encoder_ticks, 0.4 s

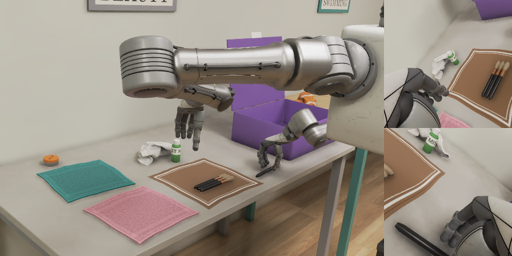R joints 21 57 -66 120 3 -61 77, 501 -242 28, 0 0 -100, 100 8 0, 27, tips 15 29 134, 25 72 135, 7 72 135, -11 73 132. L joints 56 80 -80 144 36 -54 65, 482 218 233, -5 2 -100, -88 48 5, 104, tips 9 10 133, 25 -112 135, 7 -113 135, -11 -113 131. Torso joints 826. Base. Camera -357 1099 667, 66 -69 -31, -71 -71 7
2285,2697,1293,3410,2084,1355,2929,27,15,29,134,25,72,135,7,72,135,-11,73,132,2689,2960,1134,3687,2453,1430,2791,104,9,10,133,25,-112,135,7,-113,135,-11,-113,131,826,0,0,2048

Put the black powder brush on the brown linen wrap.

2277,2685,1292,3386,2072,1370,2929,28,15,29,135,25,72,135,7,72,135,-11,73,131,2688,2959,1134,3687,2453,1430,2791,104,9,10,133,25,-112,135,7,-113,135,-11,-113,131,827,0,0,2048
